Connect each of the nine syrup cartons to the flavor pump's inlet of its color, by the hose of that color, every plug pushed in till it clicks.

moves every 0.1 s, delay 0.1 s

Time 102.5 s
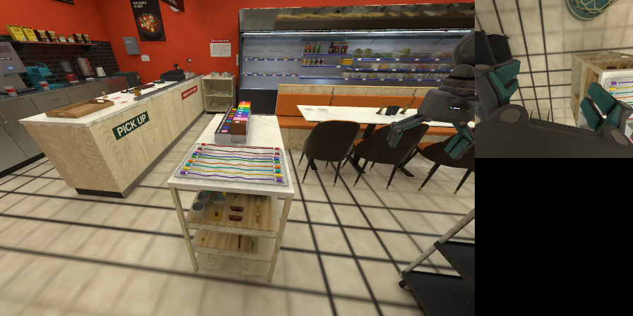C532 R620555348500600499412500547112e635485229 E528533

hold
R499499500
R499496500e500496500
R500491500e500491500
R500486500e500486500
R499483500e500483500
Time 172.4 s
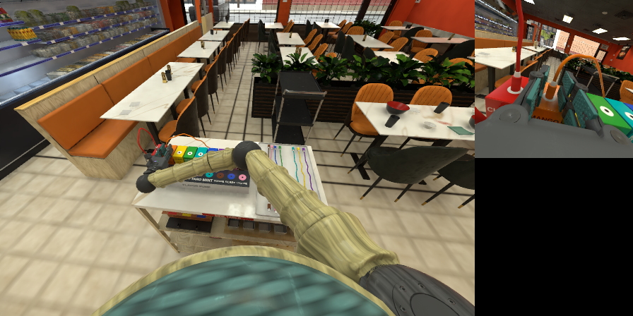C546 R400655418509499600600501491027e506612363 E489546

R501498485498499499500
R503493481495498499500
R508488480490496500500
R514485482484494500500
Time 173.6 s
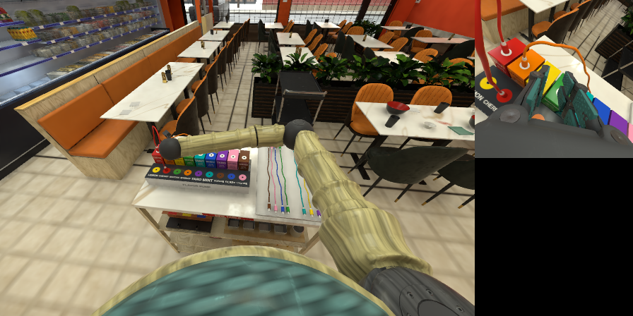C546 R425644411479567572594494533027e557595375 E489546

R547501524478479489500e547482495
R546502525479478489500e537483495
R546503527481477488500e526485496
R546506528484476488500e517491497
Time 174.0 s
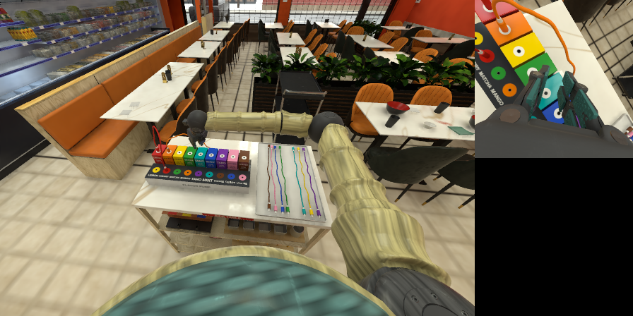C546 R445645421474588539578495562027e576587373 E489546

R545510529487475487500e509495498
R544513530490474487500e501498500
R543515529492474487500e497498501
R542519526492475488500e493502502
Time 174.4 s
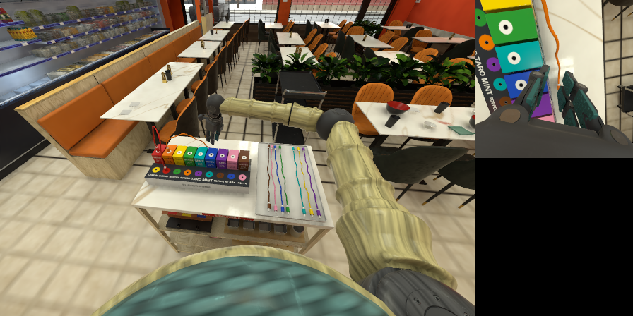C546 R464649433482598512549498587027e581584372 E489546

R537524520492477491500
R531531513491480493500
R524534506490485495500
R517533500491489496500
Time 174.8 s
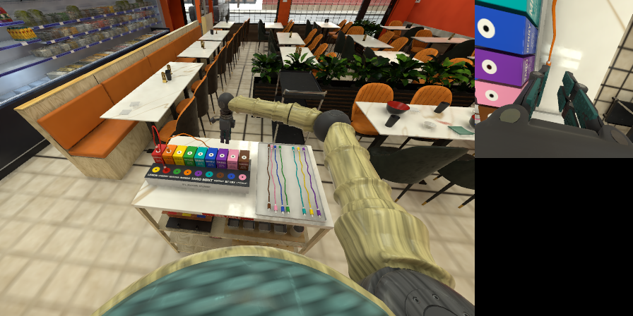C546 R481659442494600495517506598027e578586373 E489546

R510525498493493498500
R506516498496496499500
R502507498
hold
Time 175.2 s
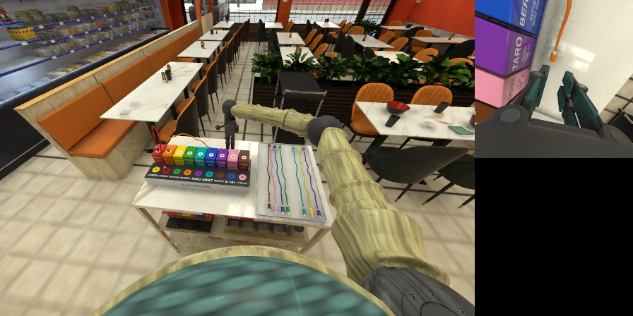C546 R486670442499599484505516599027e575592373 E489546

R500499500500500500500
hold
hold
R497504498500500505495
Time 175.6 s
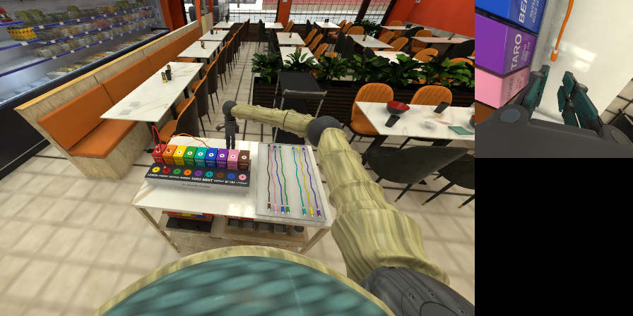C546 R486671442499599483505517598027e575592373 E489546

R493509497499500511500
R489517495498501519500
R485522493497502526500
R485526493497502526500
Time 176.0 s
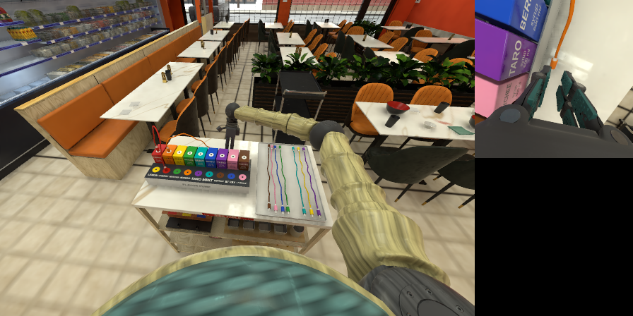C546 R484674441484597482503519598022e580597371 E489546

R485525493498501521500e513538486
R486521494499501513500
R488518495
R492511496
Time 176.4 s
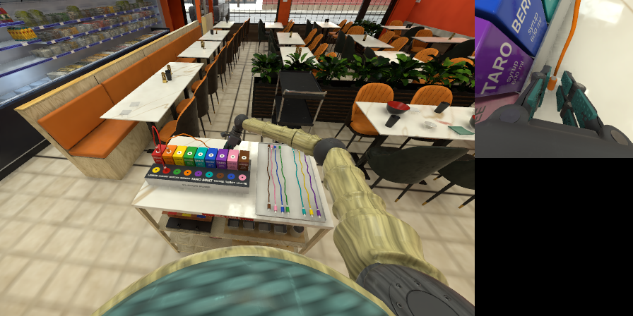C546 R477685438456587479498522597022e585612365 E489546

R496507497
R499503499
R499501500500500501478
hold
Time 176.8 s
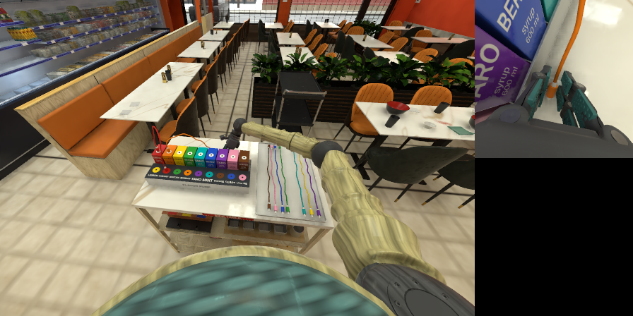C546 R475689437455587480499522597022e584615365 E489546

hold
hold
hold
hold
R500493502
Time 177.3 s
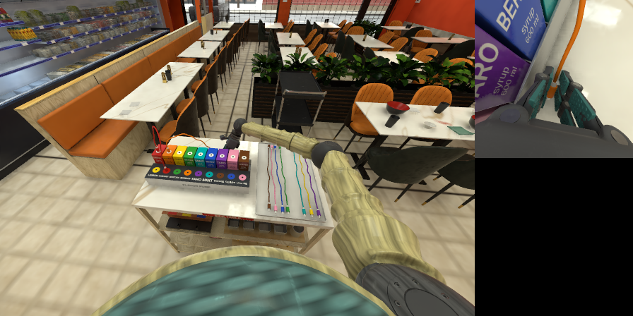C546 R475689437454587480498522597014e584615365 E489546

R500484505
R496472510501502498500
R491462513502505497500
R482454512503509496500
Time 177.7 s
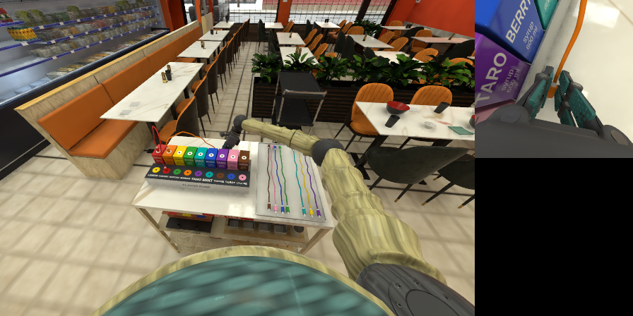C546 R475683440455587481500522598014e584611366 E489546

R475451508504512494500
R467450501505515492500e488469509
R462452494506516492500
R458458485506516492500
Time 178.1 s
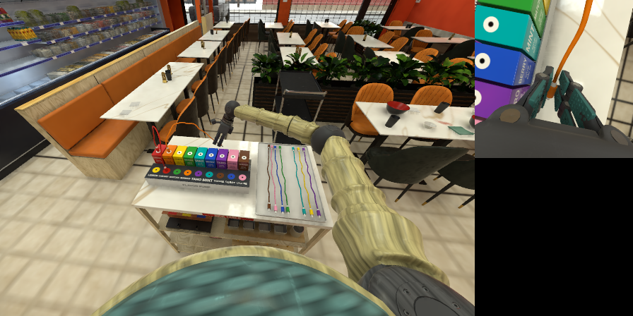C546 R465662443460591493518515597014e580598371 E489546

R459463479506515492500
R462474472507516495500
R467483467508517498500
R472492460508519503500e498492501
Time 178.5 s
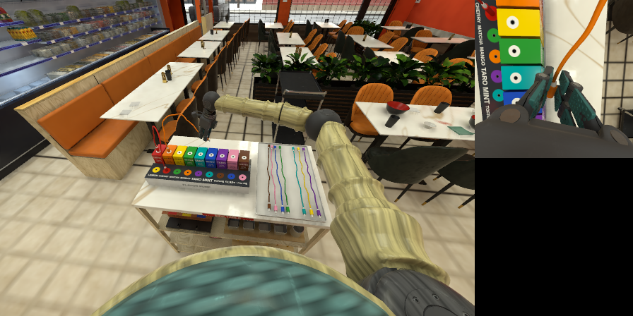C546 R448646435470595511542503591014e572585374 E489546

R476498457509522506500e503504499
R480503455509525509500e502523498
R481504455510526510500e497528498
R483506458511528510500e489526499
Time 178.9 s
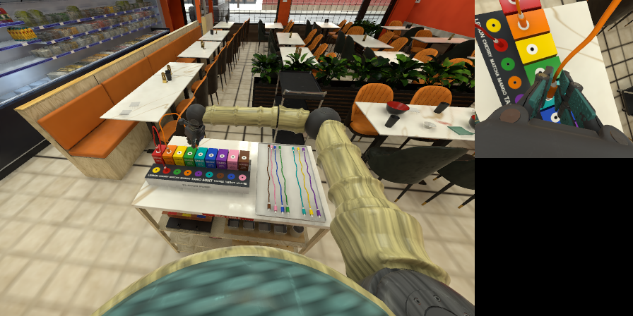C546 R437645417470590533568496573014e571586374 E489546

R484507460514529511500e478522500
R487512467518527510500e472525500
R489516474522525510500e464530498
R492520484526523508500
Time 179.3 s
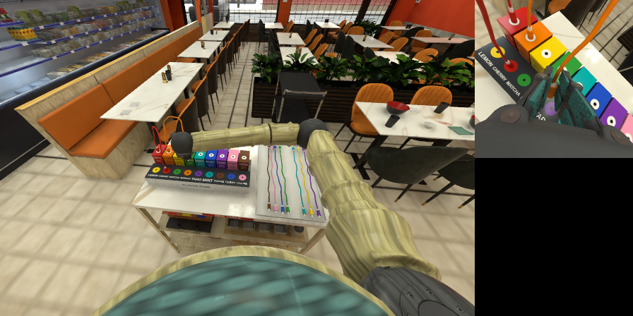C546 R430648400476575561592497539014e564597374 E489546

R494524489530521507500
R496525493530518504500
R497524495527515503500
R498521498520512502500
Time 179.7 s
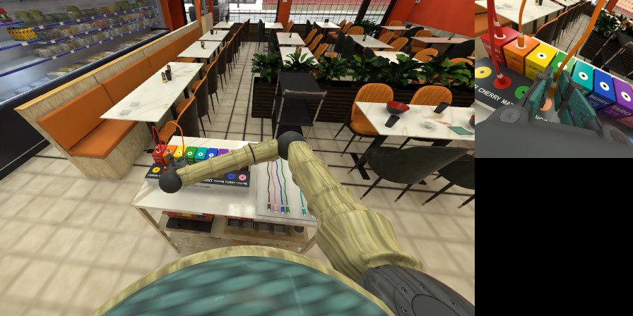C546 R428657394492542590600499509014e546609372 E489546

R499517501514508501500
R500511503507504500500
R501507503
R501503502500501500500
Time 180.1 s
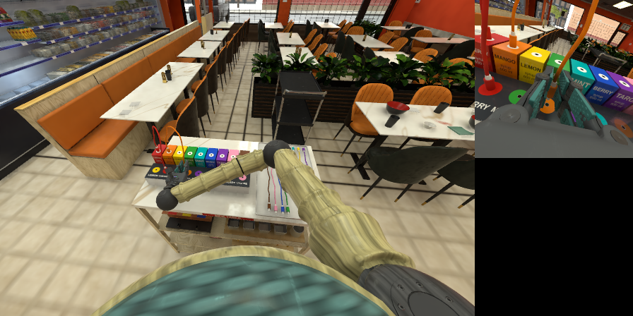C546 R427664394503521598600500497014e536616369 E489546

hold
hold
hold
R500501500
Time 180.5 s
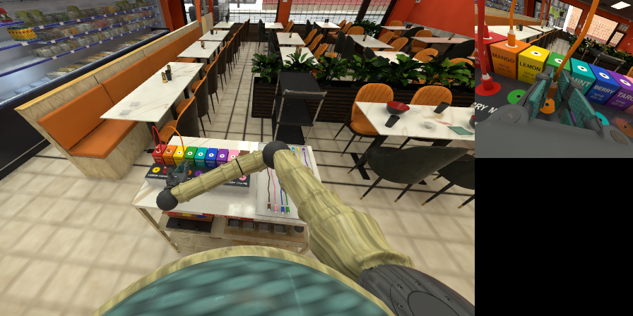C546 R427665395504521598600500496014e536617368 E489546

R500503498
R500504496
R500504496500501499500
R500504498
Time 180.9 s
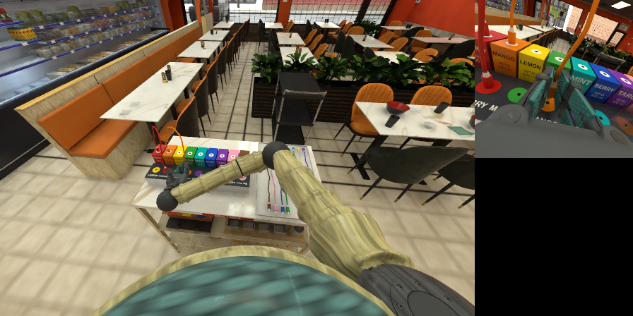C546 R427666394504521598600500496014e535618368 E489546

R500505500
R500505501
R501503502
R501502502
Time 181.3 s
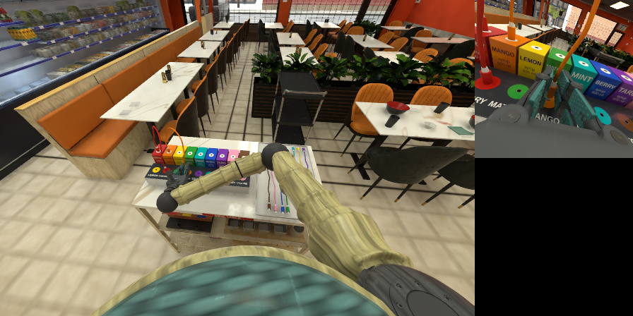C546 R427668394505521598600500495014e534619368 E489546

R500502502
R500502501
R500502501
R500502502
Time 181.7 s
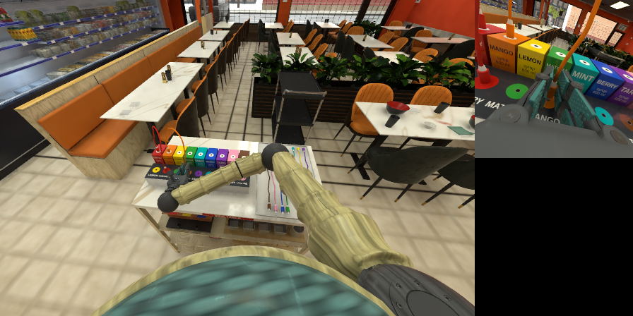C546 R428669394505521598600500495014e535619368 E489546

R500502502
R500500500
hold
hold
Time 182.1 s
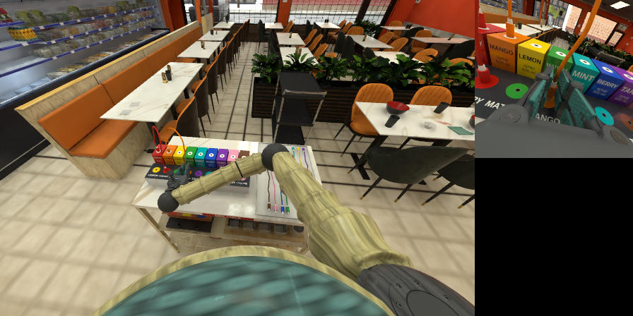C546 R428669395505521598600500495014e535619368 E489546

hold
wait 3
R500500499
R500501499
R499502499
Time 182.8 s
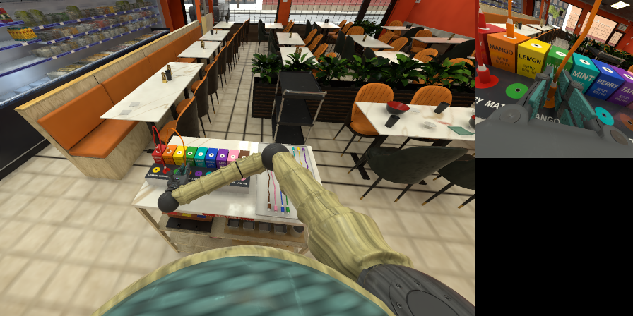C546 R428669394505521598600500495014e535619368 E489546

R499505499
R500507500
R500506500
hold
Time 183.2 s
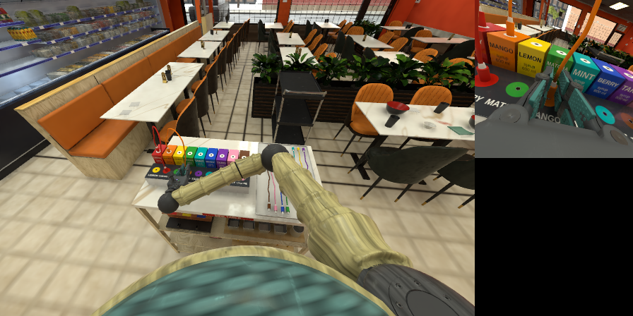C546 R427671394505520598600500495014e534620367 E489546

hold
R500508500
R500512500
R500514500499500500500
R500516501
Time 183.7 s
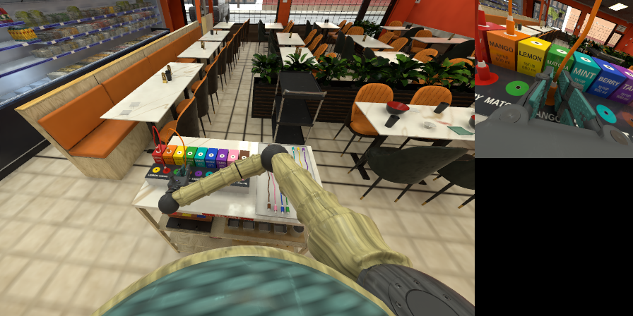C546 R427671395505519598600500495014e534621368 E489546

hold
R499512501
R499507501
R499503501
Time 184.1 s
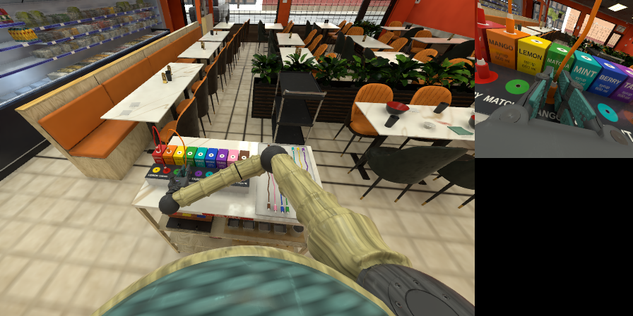C545 R427672395505519598600500495014e533622368 E489546

R500502501
hold
R500502500
hold
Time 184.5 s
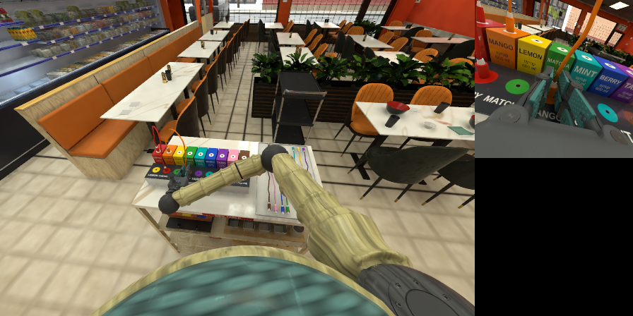C546 R428672394505520598600500495014e534621367 E489546

R500500500500500500500
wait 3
R500500500500500500513
hold
hold
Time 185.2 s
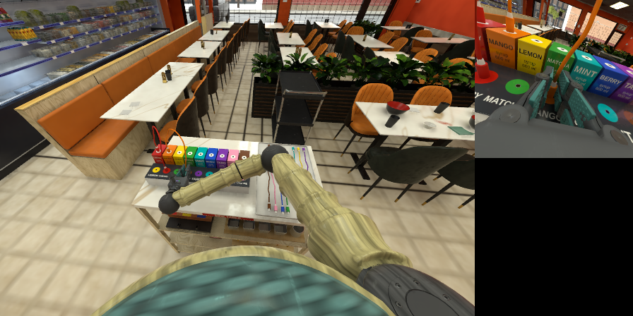C546 R428672394505520598600500495016e535621367 E489546

hold
hold
R499499496
R499498492
R502495485499500500500
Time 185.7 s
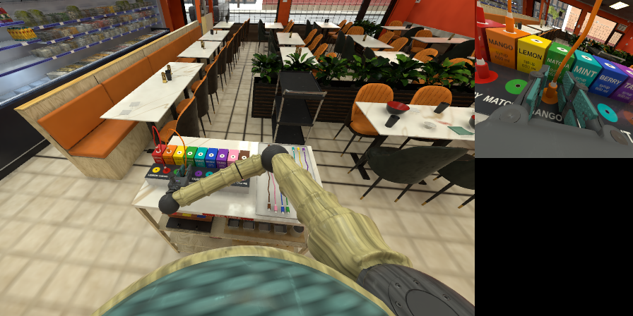C546 R428672394505520598600500495027e534621367 E489546

R506492479498501500500
R514491474496501500500
R524491473494500500500
R537492477493499501500
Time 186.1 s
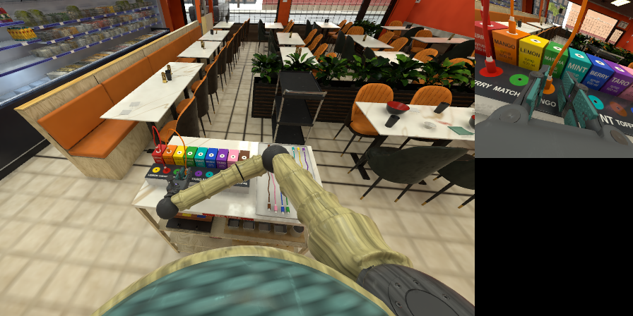C546 R430669385505523597600500494027e536621367 E489546

R548494482493498501500
R554497488495495500500
R556499493497492500500
R557499496498491500500
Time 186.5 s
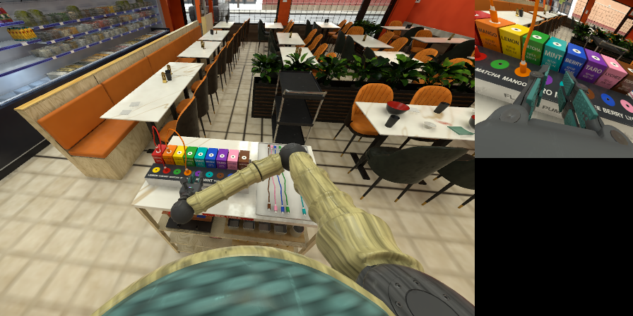C546 R449667377501533595600500499027e556619368 E489546

R557498497499490500500
R558498498500489499500
R557497498500490499500
R556497498497491499500
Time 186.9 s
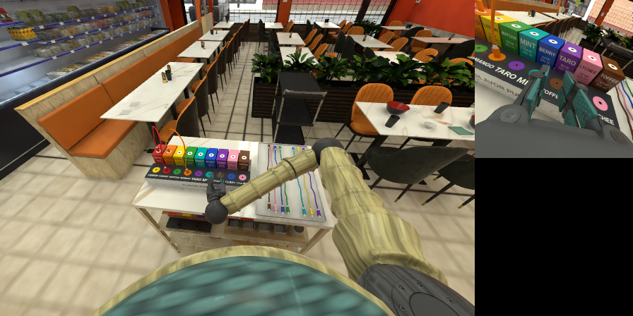C546 R474666375486534593599500515027e587610366 E489546

R556497499493493499500
R557498500487495497500
R559501500481496495500
R559507499476499493500
